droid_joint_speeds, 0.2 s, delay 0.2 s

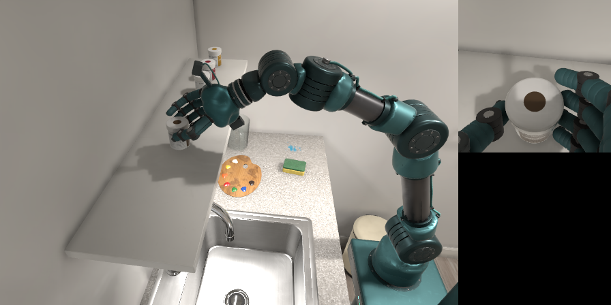R joints -9 14 58 1 49 90, 702 107 1437, 85 13 -52, 15 -99 0, 42, tips 0 -31 144, 35 26 146, 12 31 147, -12 29 147, -35 27 146. Camera 498 655 1823, 13 -77 -63, -99 -15 -3

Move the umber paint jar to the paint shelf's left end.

[-0.33, 0.20, -0.30, -0.01, 0.09, 0.02, 0.78, 0.000, 0.000, 0.000, 0.000, 0.000, 0.000, 0.000, 0.000, 0.000, 0.000, 0.000, 0.000, 0.000, 0.000, 0.000]
